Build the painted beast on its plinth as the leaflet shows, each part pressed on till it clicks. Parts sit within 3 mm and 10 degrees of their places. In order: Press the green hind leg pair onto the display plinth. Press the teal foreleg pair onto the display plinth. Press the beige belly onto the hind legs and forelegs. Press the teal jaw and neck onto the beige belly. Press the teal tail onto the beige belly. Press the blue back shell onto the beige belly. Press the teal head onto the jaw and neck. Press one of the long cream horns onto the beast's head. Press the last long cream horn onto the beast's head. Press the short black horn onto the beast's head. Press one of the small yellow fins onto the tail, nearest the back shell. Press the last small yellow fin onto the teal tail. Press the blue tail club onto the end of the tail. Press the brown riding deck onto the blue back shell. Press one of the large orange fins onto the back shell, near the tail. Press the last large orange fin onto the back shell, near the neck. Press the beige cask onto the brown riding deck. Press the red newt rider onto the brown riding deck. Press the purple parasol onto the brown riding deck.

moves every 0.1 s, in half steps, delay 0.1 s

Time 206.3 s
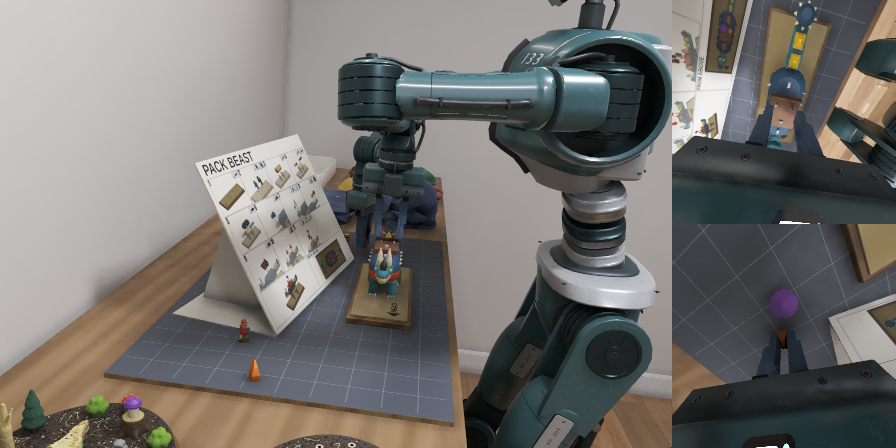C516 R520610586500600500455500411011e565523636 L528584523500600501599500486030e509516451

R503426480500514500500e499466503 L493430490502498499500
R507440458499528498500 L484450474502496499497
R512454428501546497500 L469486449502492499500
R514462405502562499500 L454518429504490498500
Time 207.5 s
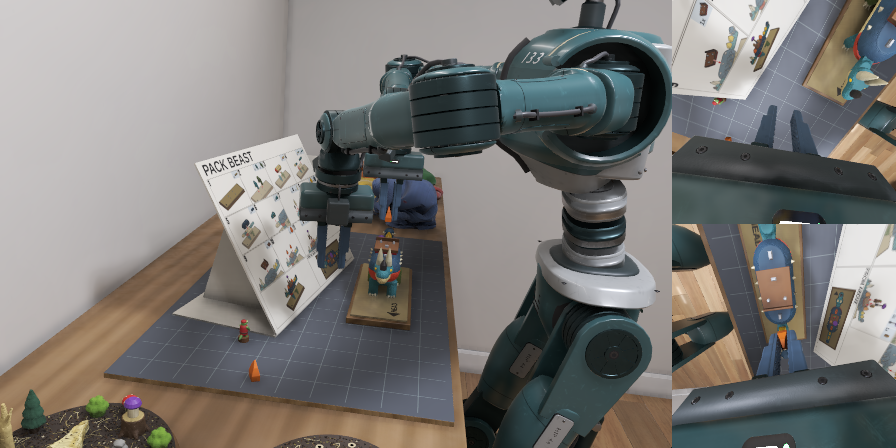C516 R528581534500600500400500506011e537516610 L500587478499599512599500510021e528516406

R502538490 L438540402505486502500
R499532498 L438540402507484501500
R500520500 L440540403507484501500
R500510500 L443538408505486502500
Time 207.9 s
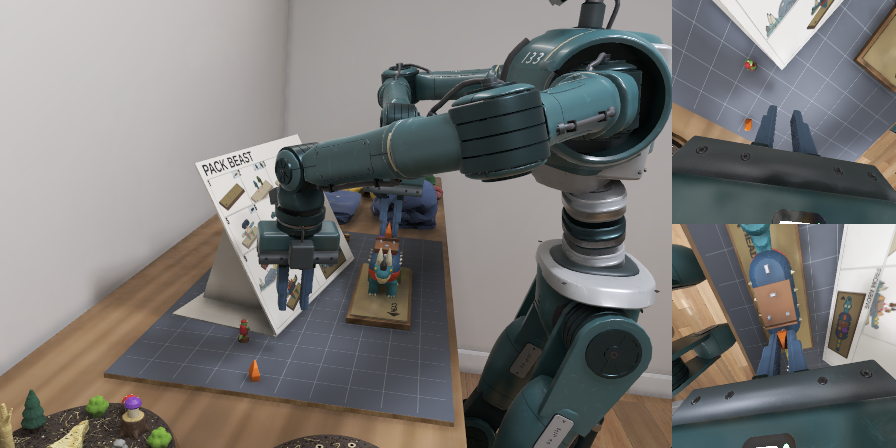C516 R528589532500600499401500512011e535521606 L487596456497599517598499522021e538519396

L454530425504490503500
L466524443504492503500
L479522468
L491520487
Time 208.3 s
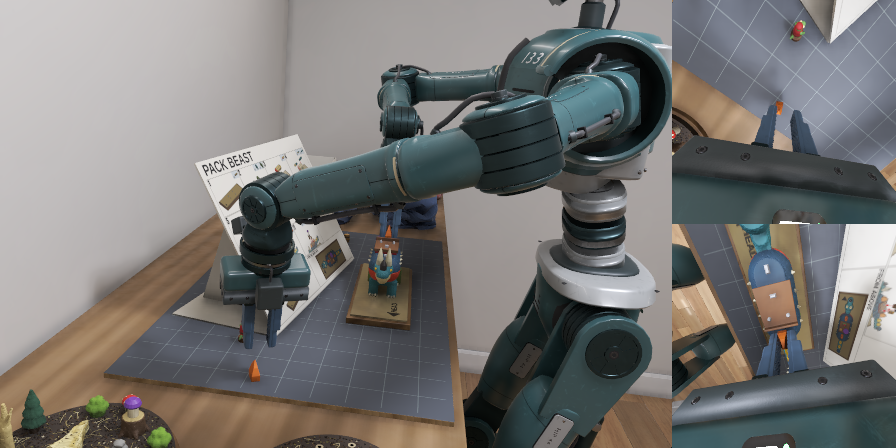C516 R528589531500600499401500512011e535522606 L477603441495598520596499529021e541521394

L498514496500498500500
L500506500
hold
hold
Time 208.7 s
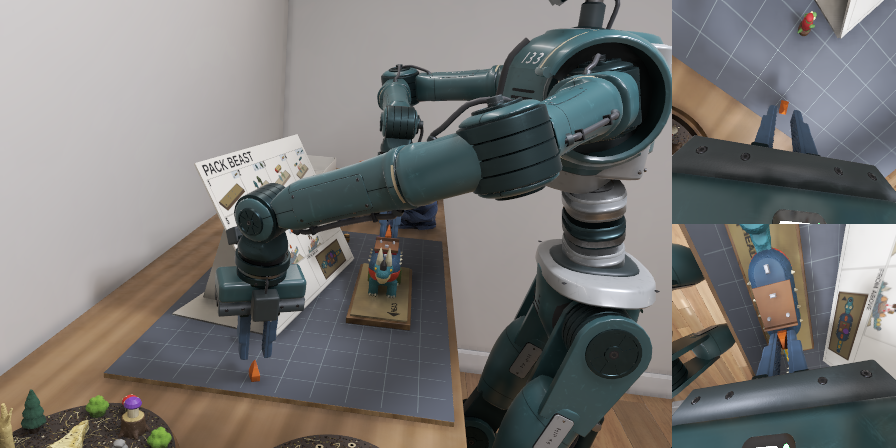C516 R528589531500600499401500512011e535522606 L477605440495598520596499530021e540523395

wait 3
R499502498
R499504498499502498500
R499506498
hold
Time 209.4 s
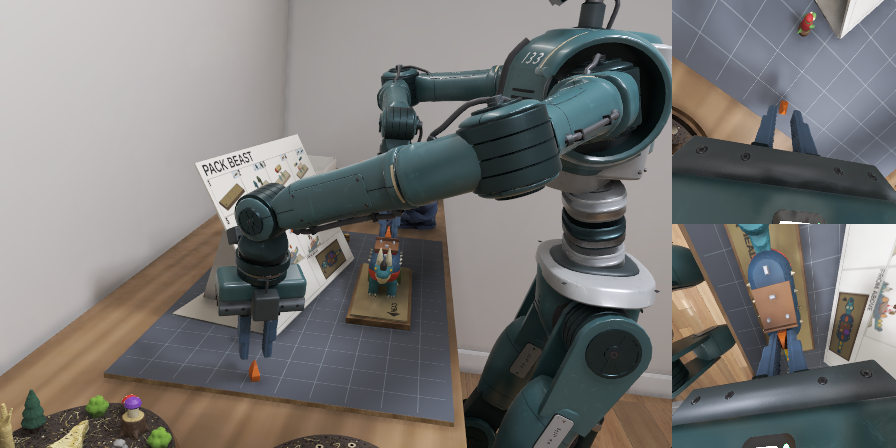C516 R528590531500600499401501513011e535522606 L477605440495598520596499530021e540523395

R502506499
R502508499
R500508500
R500508500
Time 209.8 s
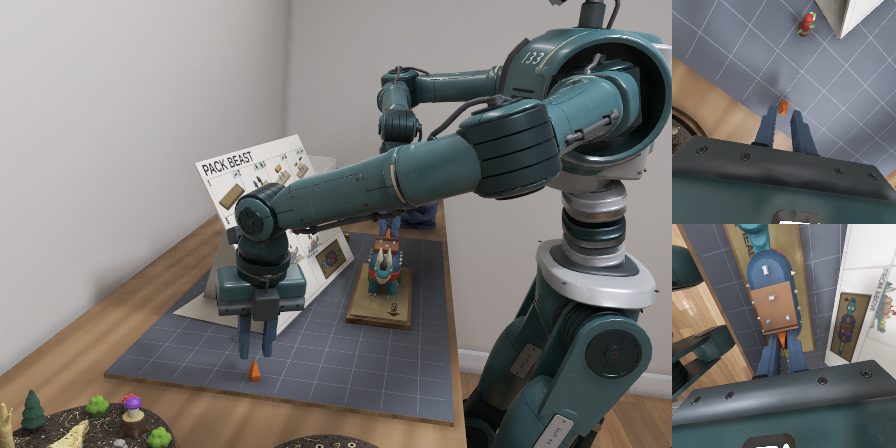C516 R528591531501600499401501513011e535523605 L477605440495598520596499530021e540523395

hold
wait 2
R499510498
R499516498
R499524498
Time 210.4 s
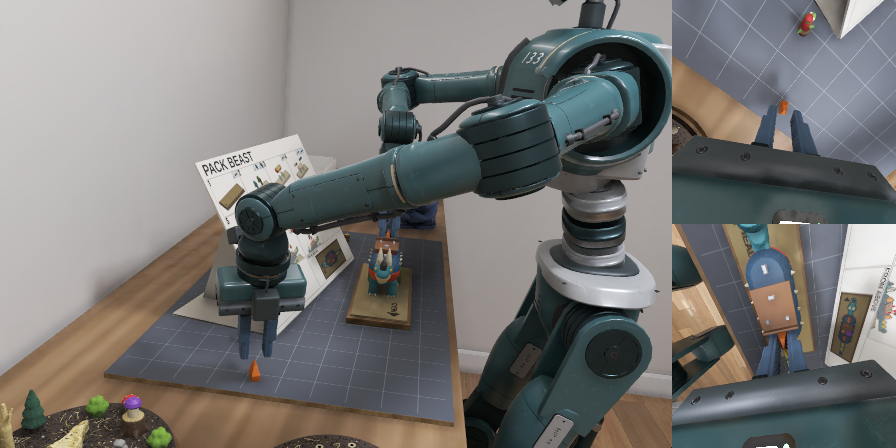C516 R528591531500600499401501513011e535523605 L477605440495598520596499530021e540523395

R499530498 L497504499
L498520501500498500500
R499526498 L498538501
R499516498 L497540499
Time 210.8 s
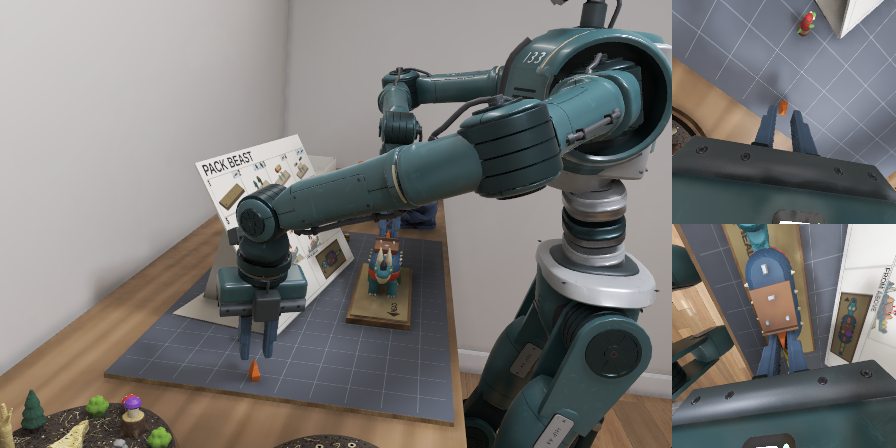C516 R528592531500600499401500513011e535523605 L477607440494598520595500530021e540523395

R499504498 L496532500
R499496498 L498518501
R499492498 L500506500
hold
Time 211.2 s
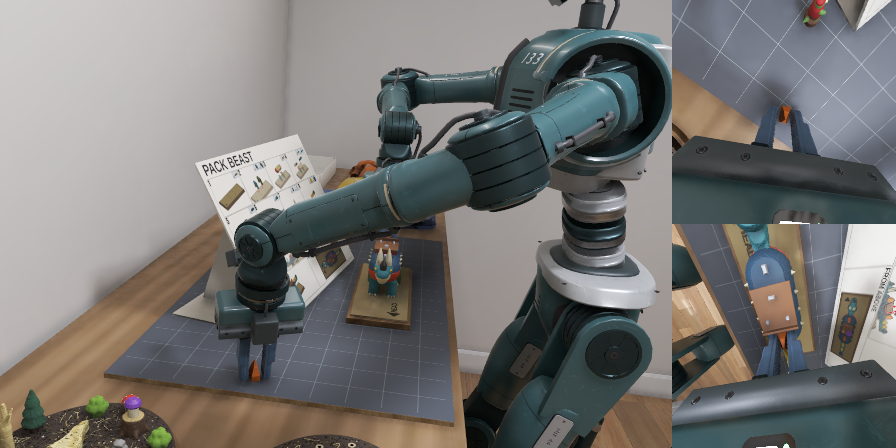C516 R528592531501600499401501513011e535523605 L477614440494598520595499531021e539526397

hold
hold
L500500500500500500479
hold
